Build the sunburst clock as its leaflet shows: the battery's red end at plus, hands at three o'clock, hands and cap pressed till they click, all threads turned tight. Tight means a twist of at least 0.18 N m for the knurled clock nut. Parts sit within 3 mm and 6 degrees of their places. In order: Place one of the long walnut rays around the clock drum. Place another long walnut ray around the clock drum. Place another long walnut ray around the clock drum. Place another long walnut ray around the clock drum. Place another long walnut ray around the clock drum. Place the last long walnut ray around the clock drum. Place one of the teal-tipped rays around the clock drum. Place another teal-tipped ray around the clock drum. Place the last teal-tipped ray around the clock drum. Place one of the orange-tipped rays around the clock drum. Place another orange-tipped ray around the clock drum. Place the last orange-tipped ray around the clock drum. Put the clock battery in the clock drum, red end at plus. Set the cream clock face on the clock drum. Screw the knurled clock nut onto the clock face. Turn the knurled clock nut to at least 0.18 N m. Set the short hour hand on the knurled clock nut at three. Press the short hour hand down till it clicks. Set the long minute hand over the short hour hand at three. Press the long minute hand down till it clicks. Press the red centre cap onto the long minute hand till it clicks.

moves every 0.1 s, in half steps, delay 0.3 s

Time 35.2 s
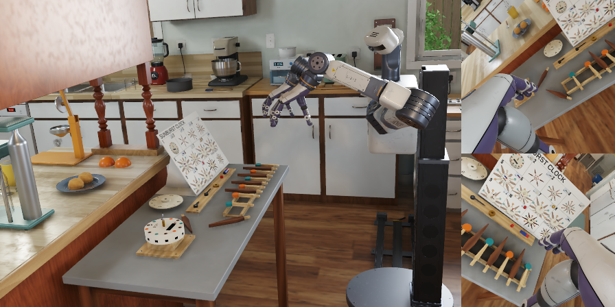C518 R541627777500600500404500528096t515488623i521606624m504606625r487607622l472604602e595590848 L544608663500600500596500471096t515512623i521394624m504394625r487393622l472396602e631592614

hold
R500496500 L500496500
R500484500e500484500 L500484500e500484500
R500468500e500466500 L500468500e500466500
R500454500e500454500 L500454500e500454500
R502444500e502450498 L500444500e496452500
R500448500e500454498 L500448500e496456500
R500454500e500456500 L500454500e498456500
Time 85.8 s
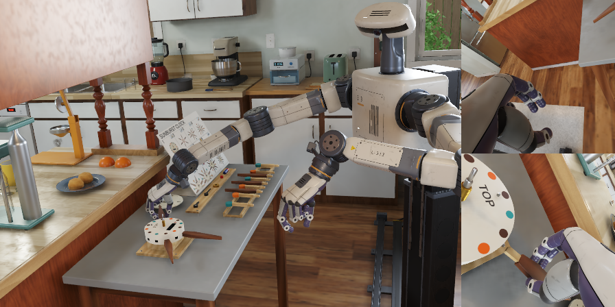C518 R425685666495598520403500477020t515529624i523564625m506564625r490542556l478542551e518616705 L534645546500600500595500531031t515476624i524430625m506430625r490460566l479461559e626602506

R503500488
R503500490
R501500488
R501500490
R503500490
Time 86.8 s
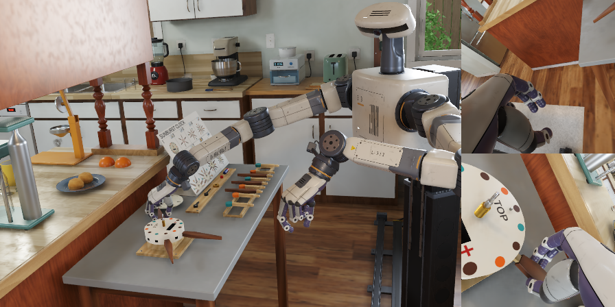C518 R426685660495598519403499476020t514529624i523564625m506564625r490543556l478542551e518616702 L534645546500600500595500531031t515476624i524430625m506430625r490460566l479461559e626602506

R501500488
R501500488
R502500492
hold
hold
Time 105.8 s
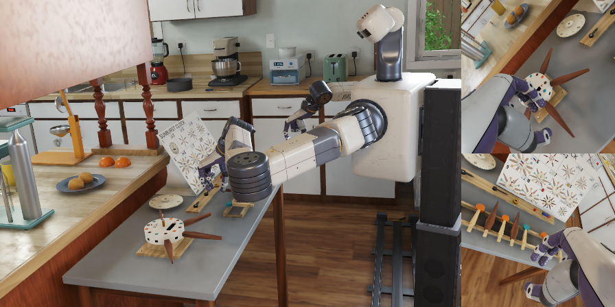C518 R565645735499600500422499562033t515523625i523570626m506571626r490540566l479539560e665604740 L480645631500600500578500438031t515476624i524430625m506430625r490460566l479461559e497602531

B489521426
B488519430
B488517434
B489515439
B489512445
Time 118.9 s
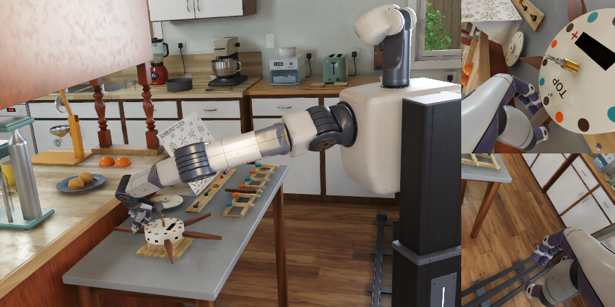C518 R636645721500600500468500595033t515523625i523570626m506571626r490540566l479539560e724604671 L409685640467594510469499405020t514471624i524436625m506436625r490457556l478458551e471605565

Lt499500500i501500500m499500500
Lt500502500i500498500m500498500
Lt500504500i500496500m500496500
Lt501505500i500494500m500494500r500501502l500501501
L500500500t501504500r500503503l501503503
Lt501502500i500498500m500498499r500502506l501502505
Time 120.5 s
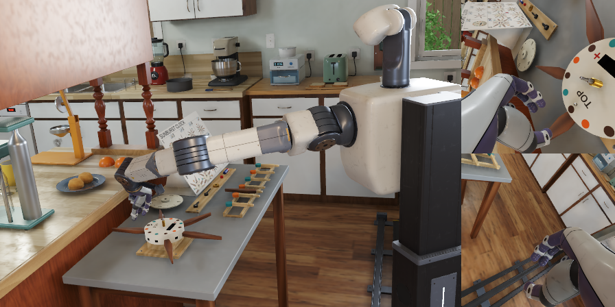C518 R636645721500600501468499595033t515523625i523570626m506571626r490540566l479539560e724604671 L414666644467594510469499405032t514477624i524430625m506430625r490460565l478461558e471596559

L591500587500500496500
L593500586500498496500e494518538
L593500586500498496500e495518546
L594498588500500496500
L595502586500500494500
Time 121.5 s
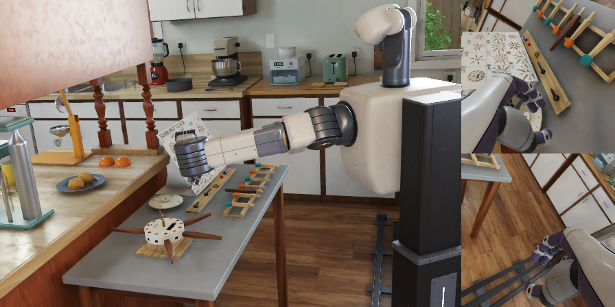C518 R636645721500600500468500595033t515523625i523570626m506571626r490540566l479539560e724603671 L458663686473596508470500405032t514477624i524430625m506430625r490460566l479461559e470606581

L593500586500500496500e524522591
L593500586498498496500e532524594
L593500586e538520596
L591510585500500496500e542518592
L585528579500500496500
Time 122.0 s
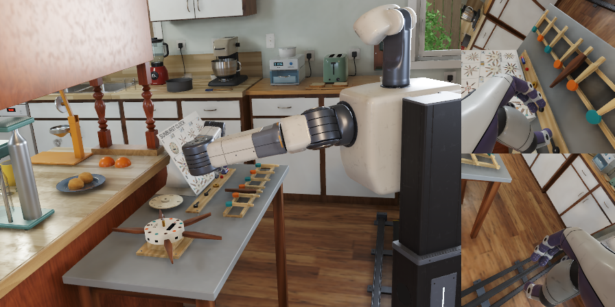C518 R636645721500600501468499595033t515523625i523570626m506571626r490540566l479539560e724603671 L482663708477597507471500404032t514477624i524430625m506430625r490460566l479461559e475612604

L568552564
L547580543
L525586522
L511570509502500498500
L500542502
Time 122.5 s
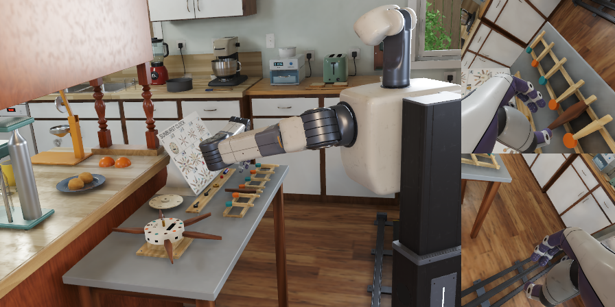C518 R636645721500600500468500595033t515523625i523570626m506571626r490540566l479539560e724604671 L503670728479598505472499404032t514477624i524430625m506430625r490460566l479461559e486619623

L498520498
hold
hold
hold
L498510498
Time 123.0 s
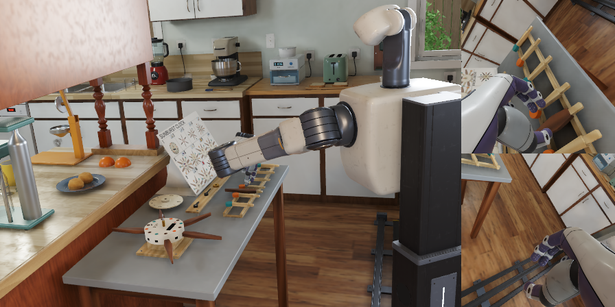C518 R636645721500600500468499595033t515523625i523570626m506571626r490540566l479539560e724604671 L505683730480598506472500404032t514477624i524430625m506430625r490460566l479461559e489624625

L494522498498502500500
L494534498498504500500
L496536498
L496534498
L498524500
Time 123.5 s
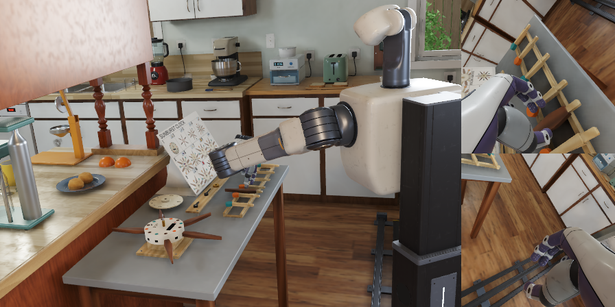C518 R636645721500600500468500595033t515523625i523570626m506571626r490540566l479539560e724604671 L504688729480598506470499405032t514477624i524430625m506430625r490460566l479461559e490625625

L500514500
hold
hold
Lt501495500i500505500m500504501
hold
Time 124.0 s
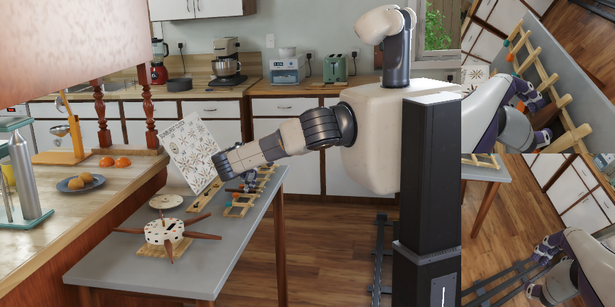C518 R636645721500600501468499595033t515523625i523570626m506571626r490540566l479539560e724604671 L504692729480598506470500405032t514477624i524430625m506430625r490460566l479461559e491627625

Li500506500m500504500
Lt500496500i500505500m500506500
L500500500t500499500i500501500
Lt500494499i499503499m500503499r500500499
Lt501486496i499506498m500504497r500500497l500500498
Lt502480494i499509497m500507496
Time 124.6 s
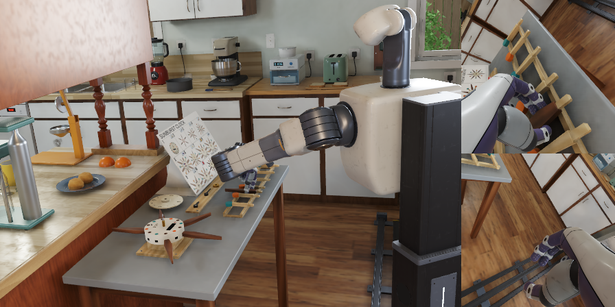C518 R636645721500600500468500595033t515523625i523570626m506571626r490540566l479539560e724604671 L504692729480598506470500405022t515473625i524436626m506436626r490460566l479461559e491627625

L500488500t502482494r500500497l501500497
L500468500t502482495i499510497m500509497r500500497
L498436500l501499498e482468497
L498406498r500500497l500500498e476454495
L489392487500496500500l500500498
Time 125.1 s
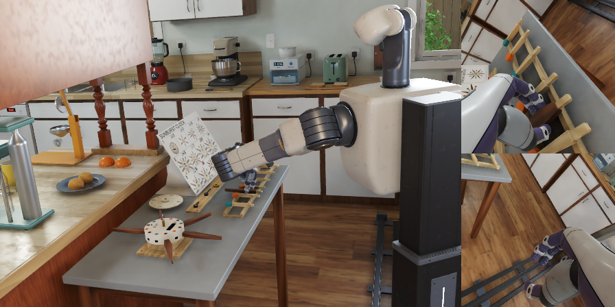C518 R636645721500600500468500595033t515523625i523570626m506571626r490540566l479539560e724604671 L504691729480598506470500405020t515471624i524436625m506436625r490460563l479461557e491626625

L474394468500492500500r500500497l500500498
L452416443500486500500
L433446422500480500500r500499498l500499498
L422476407498476500500
L420492401498476500500
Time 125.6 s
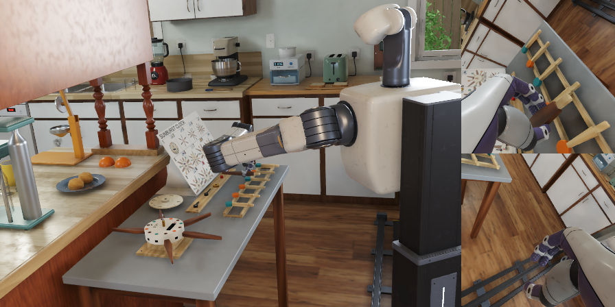C518 R636645721500600500468500595033t515523625i523570626m506571626r490540566l479539560e724603671 L499665723480598505475500403020t515471624i524436625m507436625r491460559l479460553e482616618

L418500401500476500500r499499499l500499499
L418500401500474500500e470470400
L418500401498474500500e476464403
L418500399498474500500r500499499l500499499
L418500399500474500500
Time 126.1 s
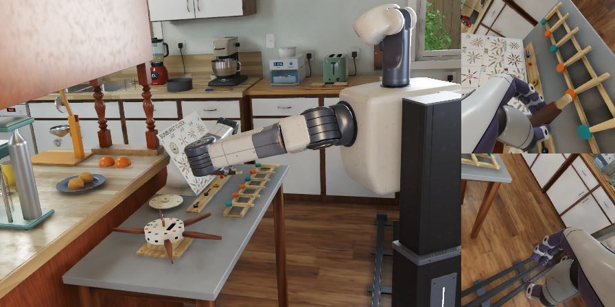C518 R636645721500600500468500595033t515523625i523570626m506571626r490540566l479539560e724603671 L480662701479598502494500400020t515471624i524436625m507436625r490459557l479459552e472610592

L416500399500474500500
L418500401500476500500
L418500401498474500500
L420498403498474500500
L416500399498474500500
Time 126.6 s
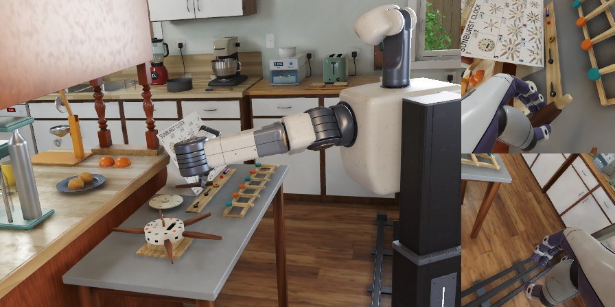C518 R636645721500600500468499595033t515523625i523570626m506571626r490540566l479539560e724604671 L459662674479598496517500402020t515471624i524436625m507436625r490458556l478458551e470601568

L416500399500476500500
L416500399500474500500
L418500401500474500500
L416500399500474500500
L418500401498476502500
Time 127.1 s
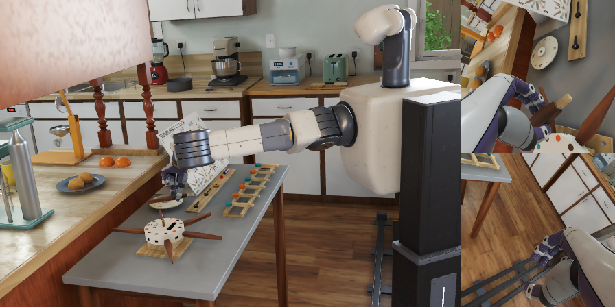C518 R636645721500600500468499595033t515523625i523570626m506571626r490540566l479539560e724604671 L438662648480598491539500408020t515471624i524436625m507436625r490458556l478458551e473589551

L418500401498474502500e516476469
L420512405500476500500e511486479
L427532412500478500500t503482494r500499500e505496490
L442562429500482500500
L461588454500488500500
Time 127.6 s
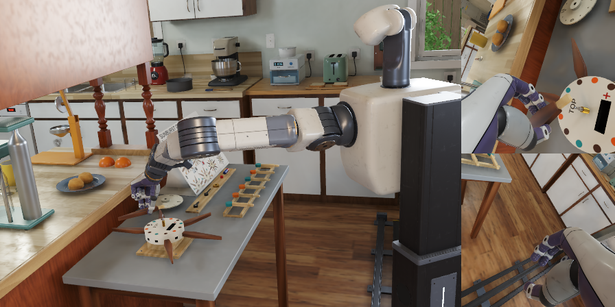C518 R636645721500600500468499595033t515523625i523570626m506571626r490540566l479539560e724604671 L415663620483598487561500420020t515471624i524436625m507436625r490458556l478458551e478582543

L479594477498494500500
L491576491
L498546498
L502518500500500502500
hold
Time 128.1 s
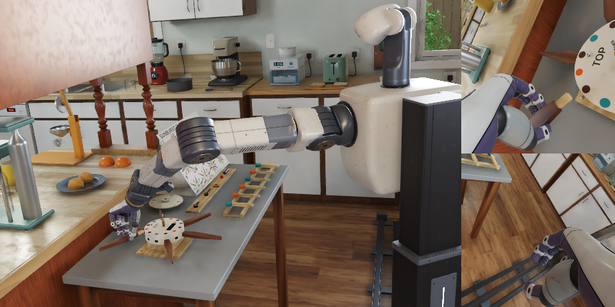C518 R636645721500600500468500595033t515523625i523570626m506571626r490540566l479539560e724604671 L406682609485598484568499426020t516471624i524436625m507436625r490457556l478458551e475587548

L500498500
hold
hold
hold
L504502502504502498500
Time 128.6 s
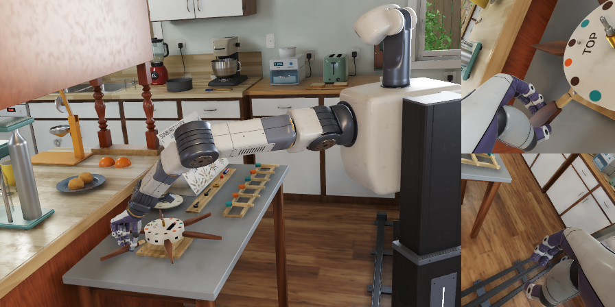C518 R636645721500600500468499595033t515523625i523570626m506571626r490540566l479539560e724604671 L406684609484597484568500427020t516471624i524436625m507436625r490457556l478458551e474588549

L506502504506504496500
L506502504
L506500506
L508500507
L508500507
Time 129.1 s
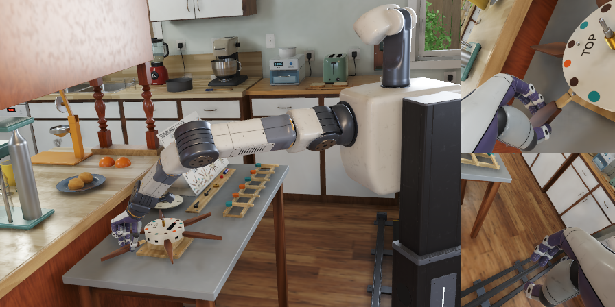C518 R636645721500600500468499595033t515523625i523570626m506571626r490540566l479539560e724604671 L407684609485598487567500425020t516471624i524436625m507436625r490457556l478458551e474588548

L508500507
L508500507
L509500509
L509500509
L508500507
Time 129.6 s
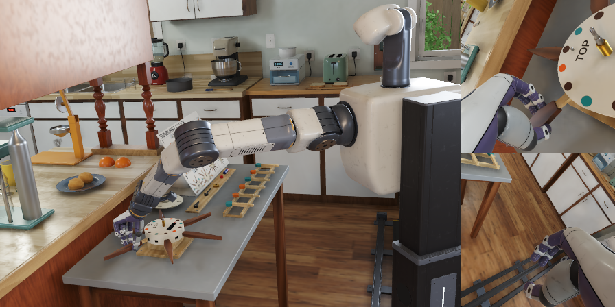C518 R636645721500600500468500595033t515523625i523570626m506571626r490540566l479539560e724604671 L409685611485598487567500425020t516471624i524436625m507436625r490457556l478458551e474588548

L508500507
L508500507
L509500509
L509500509500502500500
L509500509
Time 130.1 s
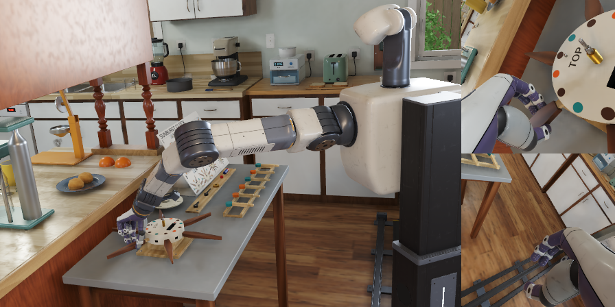C518 R636645721500600500468500595033t515523625i523570626m506571626r490540566l479539560e724604671 L412685613485598487567500425020t516471624i524436625m507436625r490457556l478458551e474588548

L508500507
L508500507
Lt501482494
hold
hold
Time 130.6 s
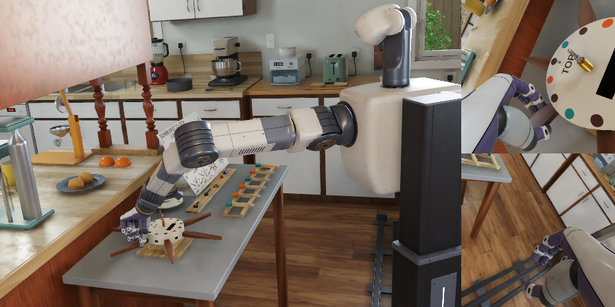C518 R636645721500600500468500595033t515523625i523570626m506571626r490540566l479539560e724604671 L414685615485598487566500425020t516471624i524436625m507436625r490457556l478458551e474588549

hold
L502500500500498500500
hold
hold
hold
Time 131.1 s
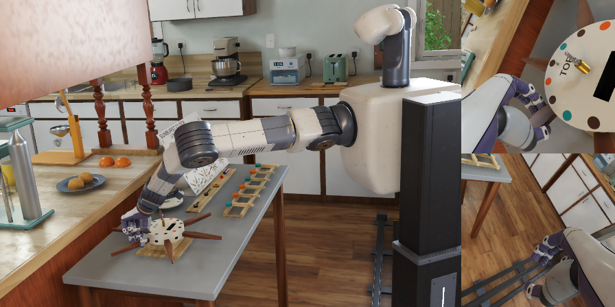C518 R636645721500600500468500595033t515523625i523570626m506571626r490540566l479539560e724604671 L414685615485598487566500425020t515471624i524436625m507436625r490457556l478458551e474588549

L502500500500496500500
hold
hold
L502500500500498500500
hold
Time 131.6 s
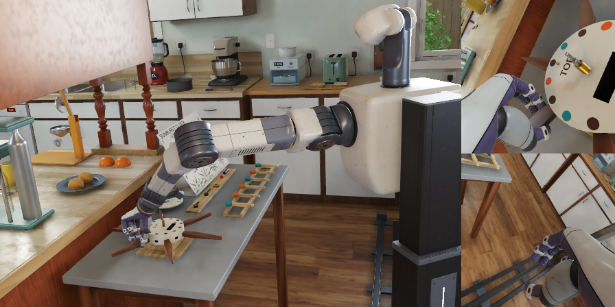C518 R636645721500600500468499595033t515523625i523570626m506571626r490540566l479539560e724604671 L414685615486598487568500427020t515471624i524436625m506436625r490457556l478458551e474588549

hold
hold
Lt501491498i499505499m500505498
Lt500501500i500501500m500501500
Lt500502500i500498500m500498500
Lt500504500i500496500m500496500
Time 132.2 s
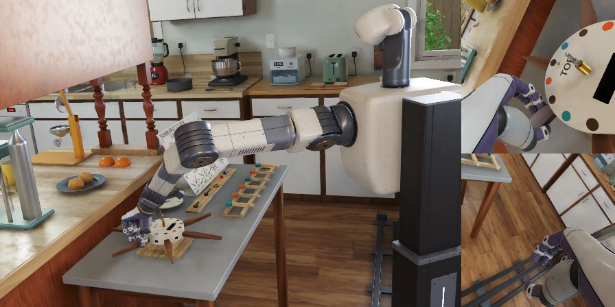C518 R636645721500600500468499595033t515523625i523570626m506571626r490540566l479539560e724604671 L414685615486598487569500427020t515471624i524436626m507436625r490457556l478458551e474588549

Lt500504500i500493500m500494500r500501502l500501501
Lt500504500i500495500r500500504l501503503
Lt500502500r500501504l500501504
Lr500503504l501502504
L500488500r500503504l500501506
